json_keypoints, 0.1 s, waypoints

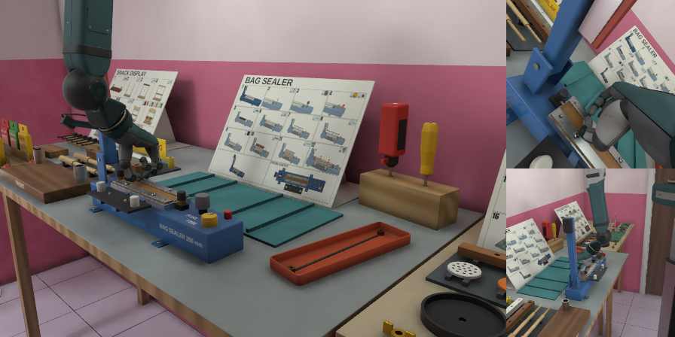R 401 -280 869, 0 -6 -100, 79 -61 4, 1, tips 20 35 105, 19 57 108, 7 44 70. Base. Camera -499 -459 1138, 96 -5 -26, -6 -100 -1
{"arm": {"points": [400.8, -272.2, 989.0, 392.9, -273.5, 868.8, 409.3, -286.1, 869.6], "thumb": [19.8, 35.0, 105.1], "index": [18.8, 57.2, 107.5], "middle": [6.6, 44.3, 69.9]}, "base": [0.0, 0.0, 0.000]}

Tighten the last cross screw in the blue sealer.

{"arm": {"points": [400.7, -273.0, 988.7, 391.7, -273.7, 868.5, 409.8, -287.5, 869.4], "thumb": [14.2, 34.1, 105.1], "index": [22.8, 59.2, 107.6], "middle": [6.6, 44.3, 69.6]}, "base": [0.1, 0.0, 0.001]}
